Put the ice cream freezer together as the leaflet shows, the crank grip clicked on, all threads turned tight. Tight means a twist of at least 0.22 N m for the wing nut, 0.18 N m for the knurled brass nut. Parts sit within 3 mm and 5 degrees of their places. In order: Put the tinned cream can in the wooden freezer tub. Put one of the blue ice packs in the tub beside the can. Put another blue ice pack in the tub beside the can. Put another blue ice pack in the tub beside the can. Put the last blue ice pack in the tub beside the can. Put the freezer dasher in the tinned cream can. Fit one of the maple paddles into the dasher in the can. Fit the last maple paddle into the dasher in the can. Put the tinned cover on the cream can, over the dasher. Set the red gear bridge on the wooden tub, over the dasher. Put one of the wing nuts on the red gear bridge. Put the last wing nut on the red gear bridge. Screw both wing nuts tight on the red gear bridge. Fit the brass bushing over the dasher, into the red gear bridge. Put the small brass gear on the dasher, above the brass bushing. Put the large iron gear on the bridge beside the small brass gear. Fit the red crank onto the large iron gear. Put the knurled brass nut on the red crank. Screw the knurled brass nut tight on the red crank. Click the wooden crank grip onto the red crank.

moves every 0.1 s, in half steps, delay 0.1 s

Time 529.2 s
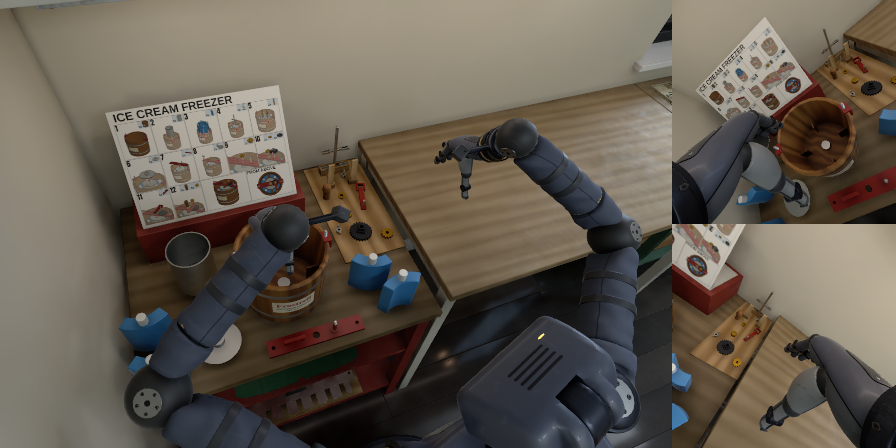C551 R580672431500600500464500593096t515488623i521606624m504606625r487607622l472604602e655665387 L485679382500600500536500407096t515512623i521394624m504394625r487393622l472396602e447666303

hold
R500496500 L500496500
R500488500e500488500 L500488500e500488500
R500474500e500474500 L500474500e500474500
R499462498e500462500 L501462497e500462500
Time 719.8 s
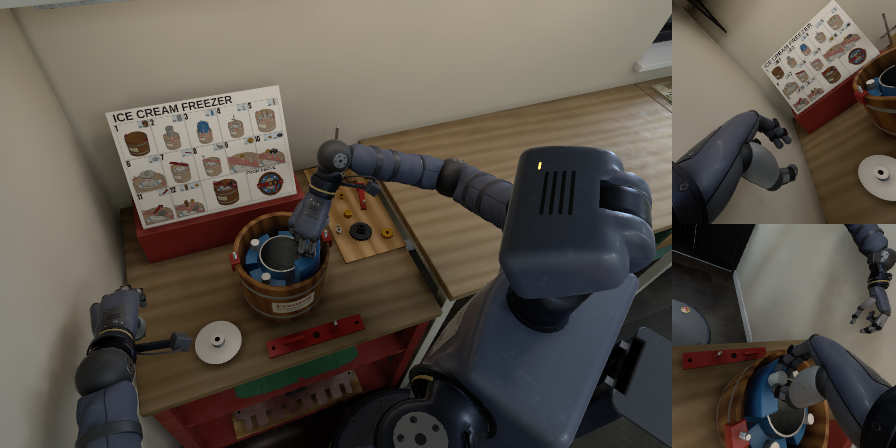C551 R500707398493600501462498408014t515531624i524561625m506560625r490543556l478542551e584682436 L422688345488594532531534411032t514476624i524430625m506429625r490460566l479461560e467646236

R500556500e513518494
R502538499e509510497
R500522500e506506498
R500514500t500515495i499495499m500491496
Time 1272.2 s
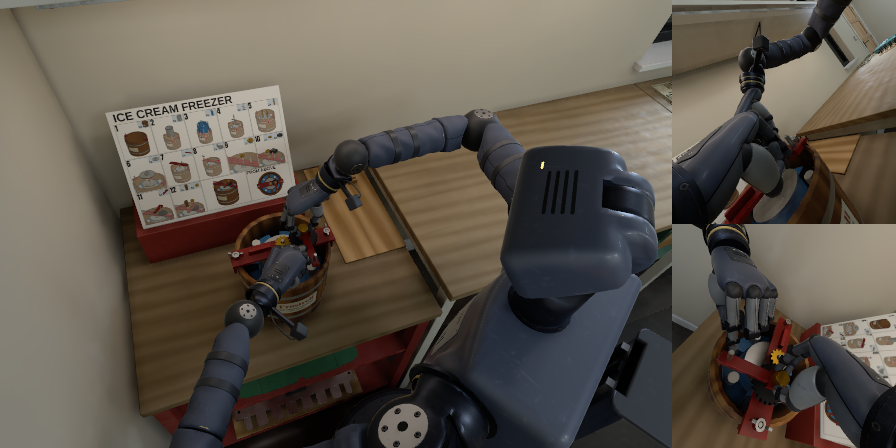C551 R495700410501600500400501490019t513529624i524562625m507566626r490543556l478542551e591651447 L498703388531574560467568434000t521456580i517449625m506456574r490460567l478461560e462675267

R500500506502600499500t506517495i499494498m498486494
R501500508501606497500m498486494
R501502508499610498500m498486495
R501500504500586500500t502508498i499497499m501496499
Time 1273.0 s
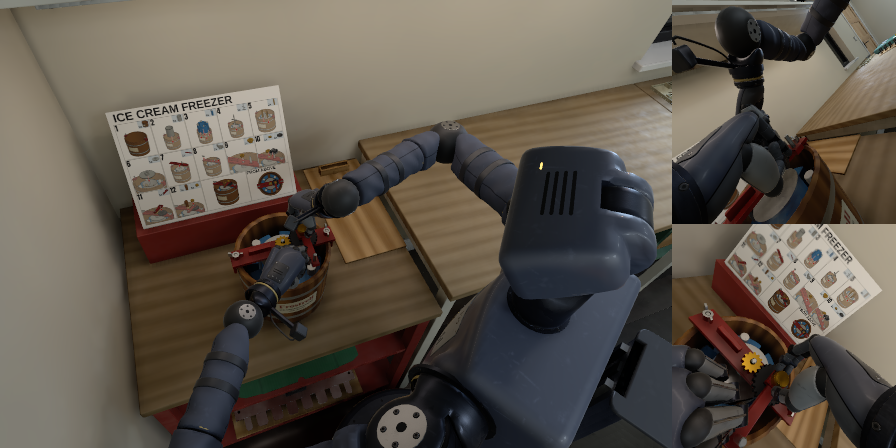C551 R495700411500600500439500580025t514526624i523564625m507569626r490543556l478542551e574655441 L498703388531574560467568434000t521456580i517449625m506456574r490460567l478461560e462675267

Rt500495500i500506500m500505500r500498502l501499502
Ri500507500m499502499r500499504l500499503
Rm499499499r500498507l501498506
Rt501499500l500499503
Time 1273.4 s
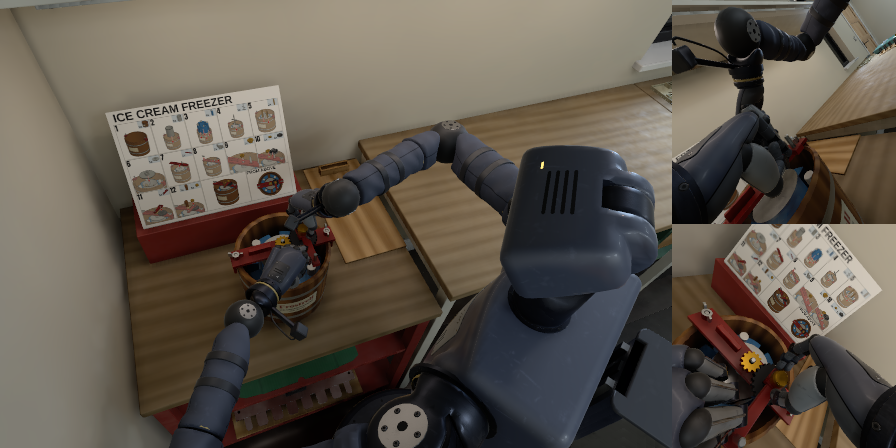C551 R495700411500600500439500579034t514522624i523569625m507574626r490542558l478541553e574655441 L498703388531574560467568434000t521456580i517449625m506456574r490460567l478461560e462675267

Rt501500500m500499499r500500504
R498500501r500500502l500500502
Rr500500502
R498500501500472500500r500500502e523486513
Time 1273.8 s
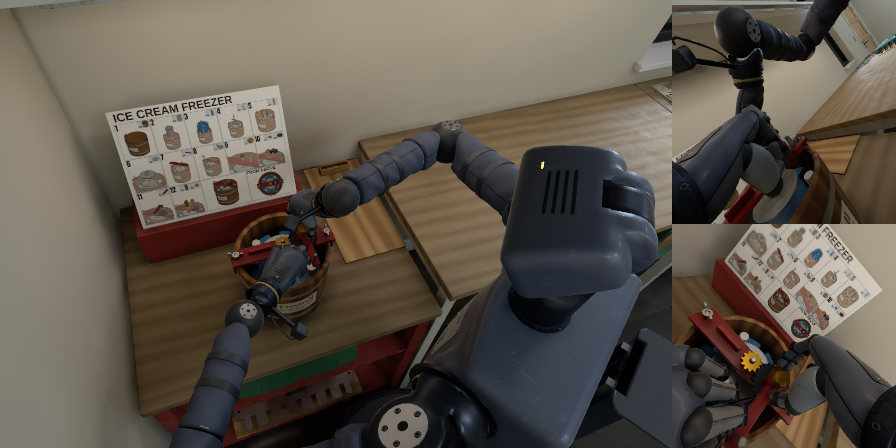C551 R495700411500600500439500579036t515521624i523572625m507572625r490541563l478540556e574655441 L498703388531574560467568434000t521456580i517449625m506456574r490460567l478461560e462675267

R501502502499426498500r500500502l501500501
R503500503499398498500r500499501l501500501
R503500503498392501500r500499501e576488525
R501500502499398503500e559478518
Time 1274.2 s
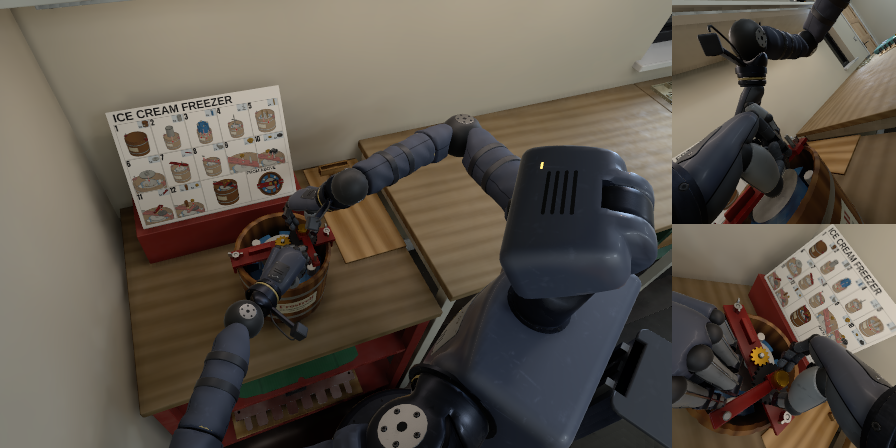C551 R495700410502600500411501545036t515521624i523572625m507572625r490541566l479540558e584653445 L498703388531574560467568434000t521456580i517449625m506456574r490460567l478461560e462675267

R497500503499410503500l500499501
R496498501498418501500
R499498503498420501500
R499500503498420501500
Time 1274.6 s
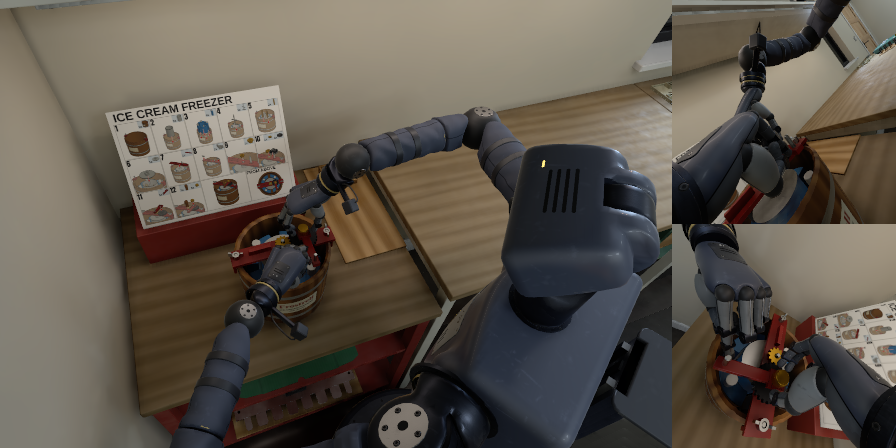C551 R495700410501600500403501478036t515521624i523572625m507572625r490540566l478539559e592649447 L498703388531574560467568434000t521456580i517449625m506456574r490460567l478461560e462675267

R499502503500418500500
R498500501500410500500e451546481
R498502501500400500500
R500504500498392501500 Li500501499
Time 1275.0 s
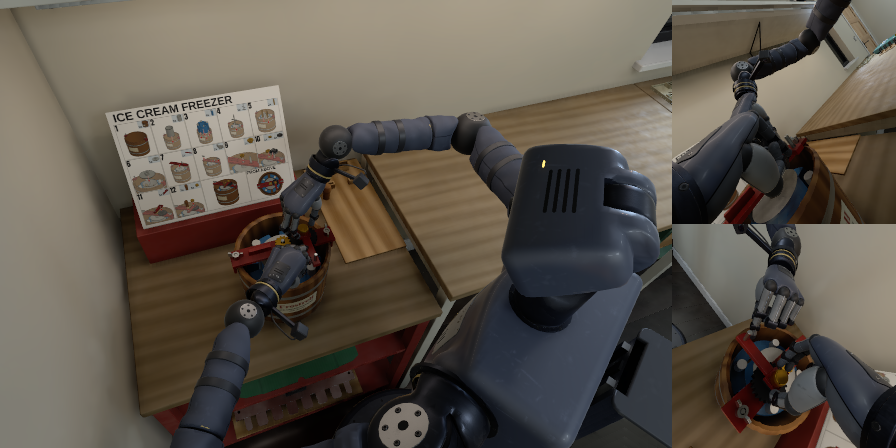C551 R495700411501600501433501425036t515521624i523572625m507572625r490540566l478539560e586654445 L498703388531574560467568434000t521456580i517449625m506456574r490460567l478461560e462675267

R498500501500390500500
R498500501500424500500
R498498501500468500500
hold
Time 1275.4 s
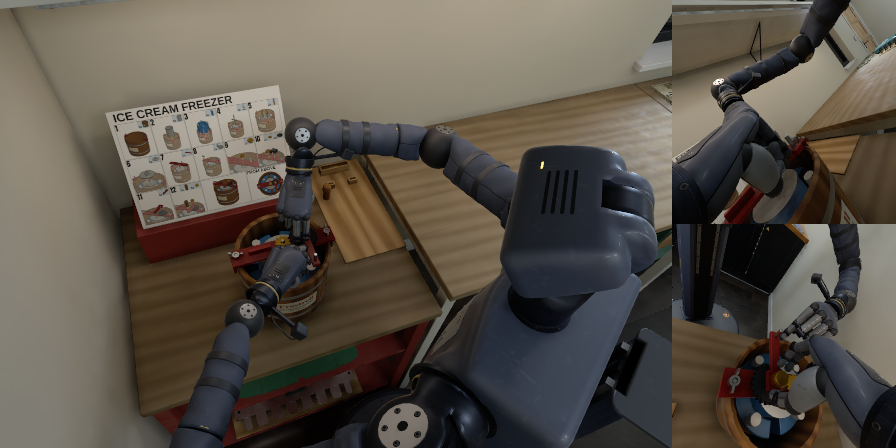C551 R495700410500600499498499400036t515522624i523572625m507572625r490540566l478539560e569657438 L498703388531574560467568434000t521456580i517449625m506456574r490460567l478461560e462675267

Rt500503500i501499500m500498500
Rt500505500i501496500m500495500
R498504501t500505500
Rt500505500i500496500m500495500
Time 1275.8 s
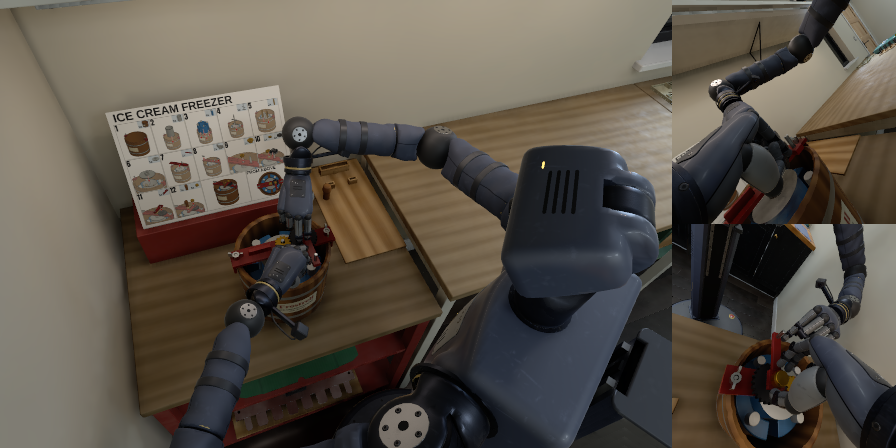C551 R495700410500600499501499400032t515524624i524570625m507570625r490540566l478539560e568657438 L498703388531574560467568434000t521456580i517449625m506456574r490460567l478461560e462675267

Rt500504500i500496500m500495500
Rt500504500i500496500m500495500
Rt500499500i500496500m500495500
Ri500496500m500501500
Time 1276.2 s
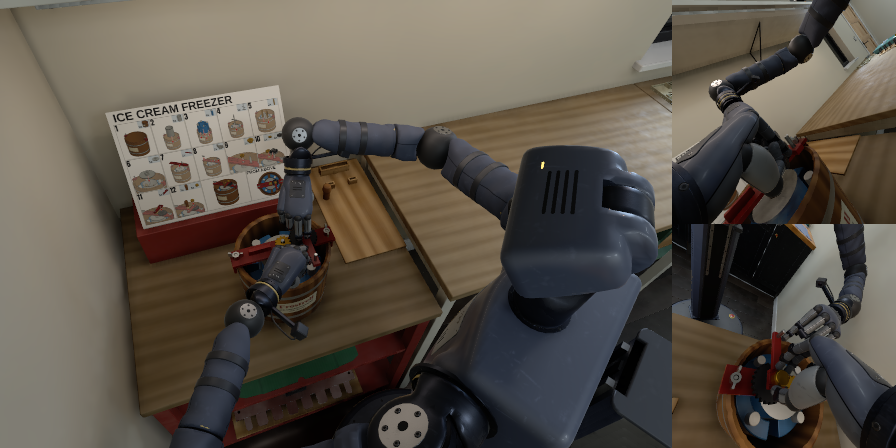C551 R495700410500600500501500400022t515528625i524565625m507565626r490540566l478539560e568657438 L498703388531574560467568434000t521456580i517449625m506456574r490460567l478461560e462675267

Rt500504499i499500500m499499499
Rt501512497i499498499m499496498r500500498l501501499
Rt501515496i499495498m499493497r500500497l501500497 Li500501499
Rt501511497m500494498 Li500501499
Rt501512497i499494498m500493498r500500497l501500497
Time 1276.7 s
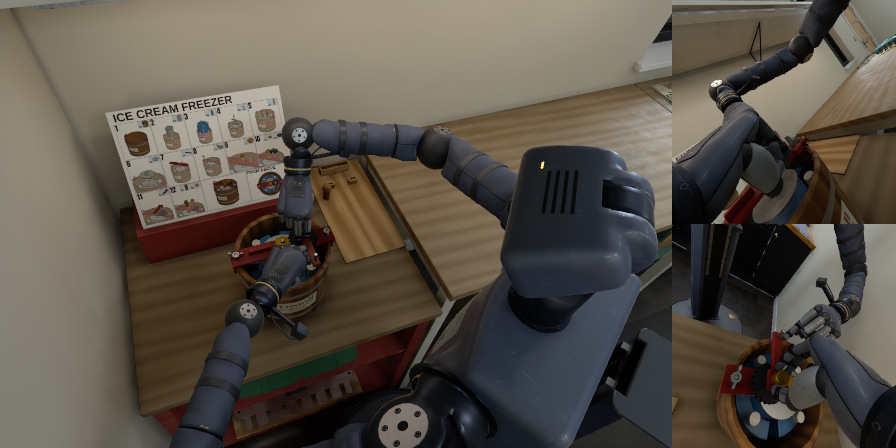C551 R495700411500600500501500400019t515530624i524564625m506564625r490540564l479539558e568657438 L498703388531574560467568434000t521456580i517449625m506456574r490460567l478461560e462675267

Rm500494498r500500497
Rl501500498
Rr500500497l500500498
hold
Rr500501497l500500498
R499500503500504500500
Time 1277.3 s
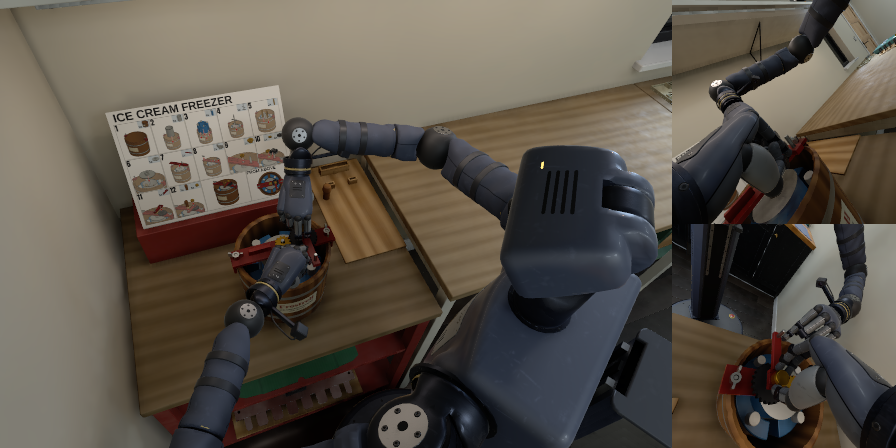C551 R495700410500600500501500400019t515529624i524564625m506563625r490540560l479539554e568657438 L498703388531574560467568434000t521456580i517449625m506456574r490460567l478461560e462675267

R499500503502538499500r500501498l500501498e534496518
R499500503502582499500
R501500502500604500500t501514496i499493498m500494498r500501499
R501500502499608503500t503516495i499492498m500493497l500501499
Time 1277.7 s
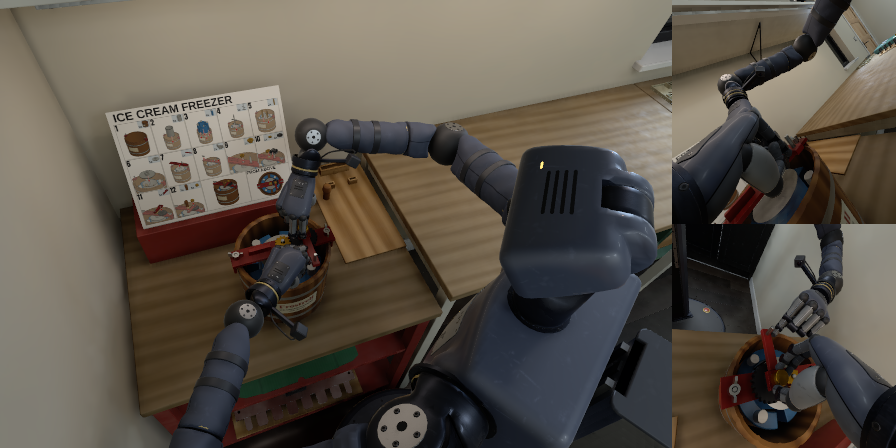C551 R495700411501600501454501411019t511530624i524563625m506563625r490541557l479540552e580657443 L498703388531574560467568434000t521456580i517449625m506456574r490460567l478461560e462675267

R500500500499602503500t506517495m500491497r499501499e570482525
R500500500498592501500t510517495i498492498r499501499l500501499 Li500501499
R500500500500588500500t515517496e533490510
R501500497500588500500t515515496i497491497r500502499
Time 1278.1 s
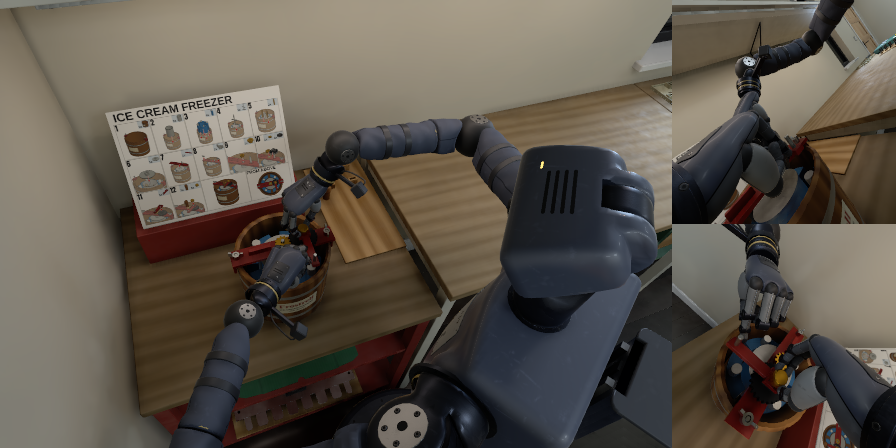C551 R495700411501600500411501455014t507533623i524563625m506561624r490542556l478541551e590654446 L498703388531574560467568434000t521456580i517450625m506456574r490460567l478461560e462675267

R503500495500586500500
R502500493500590500500 Li500500499
R500500494500596500500t515515496i498489497m499495498
R499500492500602500500
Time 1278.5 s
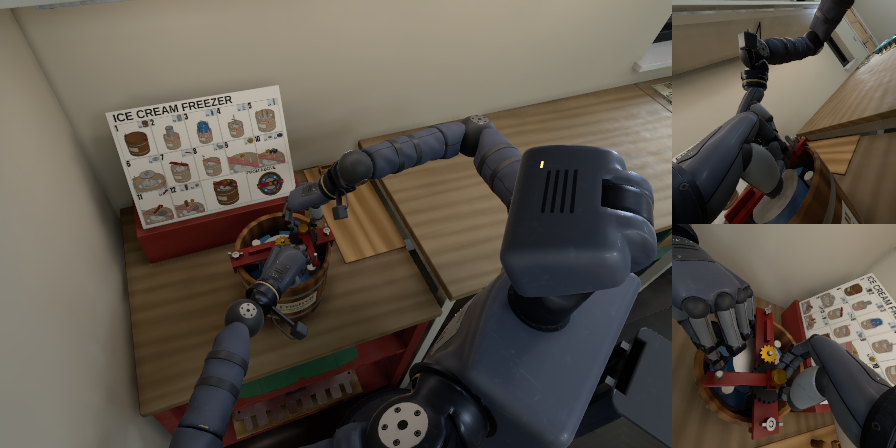C551 R495701412500600500404501528015t509533623i523564625m506560624r490543556l478541551e589656446 L498703388531574560467568434000t521456580i517450625m506456574r490460567l478461560e462675267

R497500492500608500500
R496498495502596499500t508510498i498492498m500497499 Li500499500
R497498499501556497500t504502500i498498500m501499500e448504477
Rt504499500i499501500m501501500
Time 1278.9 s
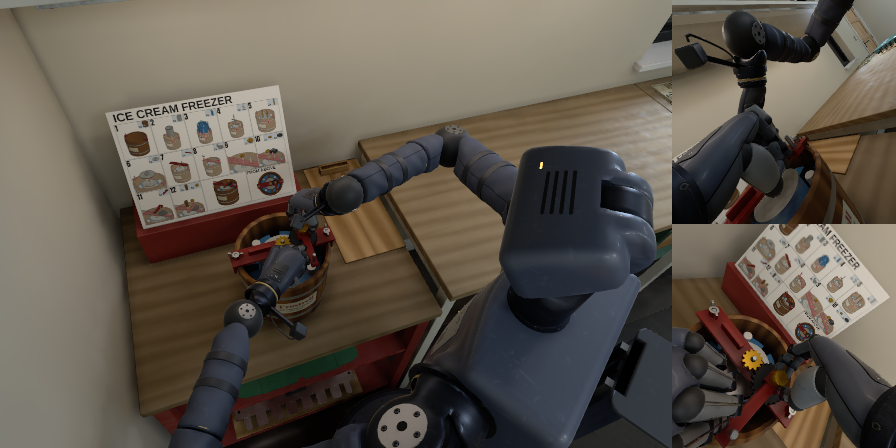C551 R495701411500600500437500577015t505532623i524564626m505560624r490543556l478541551e577659441 L498703388531574560467568434000t521456580i517450625m506456574r490460567l478461560e462675267

Rt505497500i500503500m500503500
Rt503497500i500504500m500504500
Rt503494500i500507500m500507500r500499501l500499501
R498500501502500499500t505492501i500505500m500509500r500499502
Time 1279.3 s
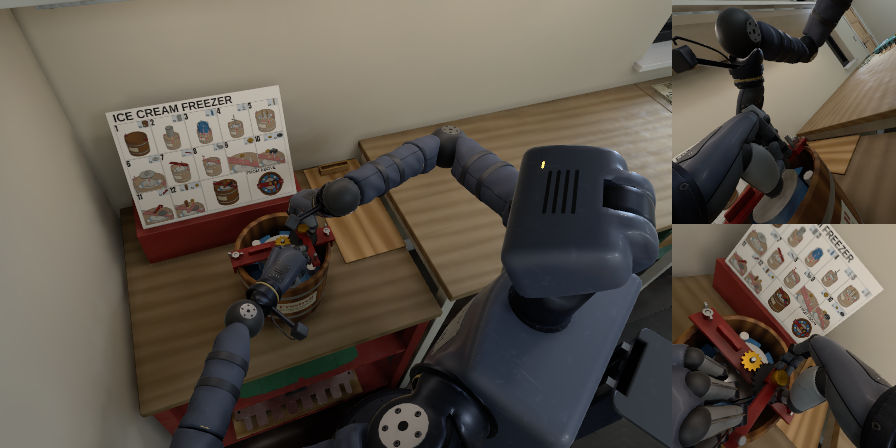C551 R495700410500600499439501579025t509527623i523569626m506565625r490543556l478541551e575658440 L498703388531574560467568434000t521456580i517448626m506456574r490460567l478461560e462675267

Rt505494501r500498506l500499504
Rm500503501r500499504l501499504 Li500501499
Rt502500500r500498506l501499506
Rr500499505 Li500501499
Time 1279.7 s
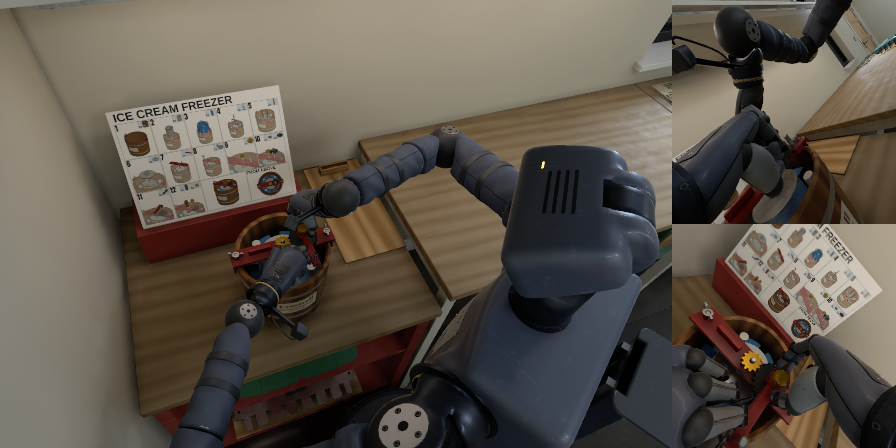C551 R495700410500600500439500579036t514521624i524572626m506572625r490541561l478540556e574658440 L498703388531574560467568434000t521456580i517448626m506456574r490460567l478461560e462675267

Rl500500503
Rr500500502l500500502
Rr500500501
Li500502499
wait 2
L497506499i500502499
L493502498
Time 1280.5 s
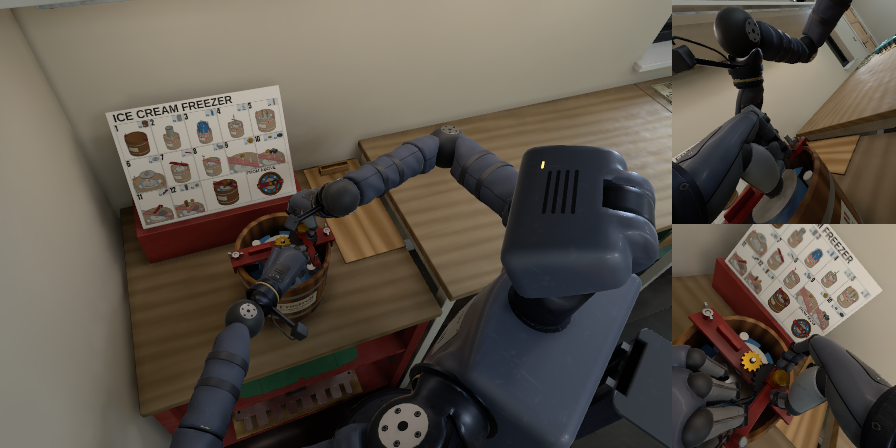C551 R495700410500600500439500579035t515522624i524572626m506572626r490540566l478539559e574658440 L498703388531574560467568434000t521456580i517449625m506456574r490460567l478461560e462675267

L491504497
L488508496i500502499
L493510498
L498510501
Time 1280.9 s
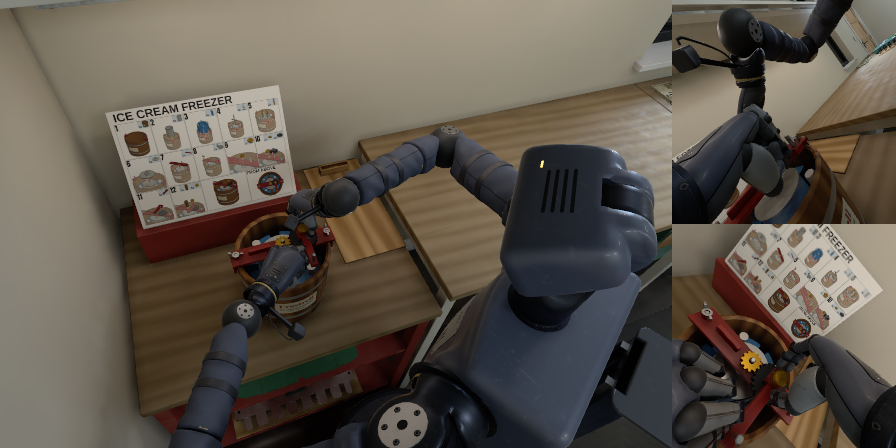C551 R495700411500600500439500579035t515522624i524572626m506572626r490540566l478539559e574658440 L497703387531574560467568434000t521456580i517449625m506456574r490460567l478461560e462675266

L503510503
L505510503
L505510503
L505510503
